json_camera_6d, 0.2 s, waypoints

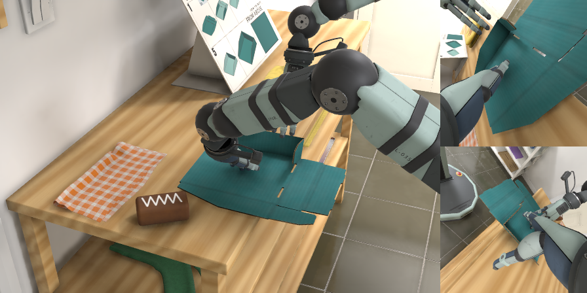R 176 -75 1267, 12 68 72, -37 71 -60, 81, tips 12 -4 105, 23 120 81, 4 129 85, -16 125 78. L 24 88 1154, -7 92 38, -35 33 -88, 23, tips 47 -88 62, 22 -120 82, 6 -126 88, -15 -122 82. Base. Camera 1502, -2 -85 -53
{"right": {"position": [0.176, -0.075, 1.267], "rotation": [0.921, 0.196, -0.336, -0.370, 0.708, -0.602], "gripper": 0.081, "thumb": [0.012, -0.004, 0.105], "index": [0.023, 0.120, 0.081], "middle": [0.004, 0.129, 0.085], "ring": [-0.016, 0.125, 0.078]}, "left": {"position": [0.024, 0.088, 1.154], "rotation": [0.935, 0.194, -0.297, -0.347, 0.332, -0.877], "gripper": 0.023, "thumb": [0.047, -0.088, 0.062], "index": [0.022, -0.120, 0.082], "middle": [0.006, -0.126, 0.088], "ring": [-0.015, -0.122, 0.082]}, "base": [0.000, 0.000, 0.000]}

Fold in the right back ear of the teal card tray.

{"right": {"position": [0.144, -0.087, 1.270], "rotation": [0.921, 0.192, -0.338, -0.361, 0.748, -0.557], "gripper": 0.081, "thumb": [0.012, -0.004, 0.105], "index": [0.023, 0.121, 0.081], "middle": [0.004, 0.128, 0.086], "ring": [-0.015, 0.123, 0.081]}, "left": {"position": [0.026, 0.074, 1.156], "rotation": [0.929, 0.185, -0.321, -0.363, 0.276, -0.890], "gripper": 0.018, "thumb": [0.047, -0.088, 0.062], "index": [0.022, -0.121, 0.081], "middle": [0.012, -0.115, 0.097], "ring": [-0.015, -0.121, 0.082]}, "base": [0.000, 0.000, 0.000]}
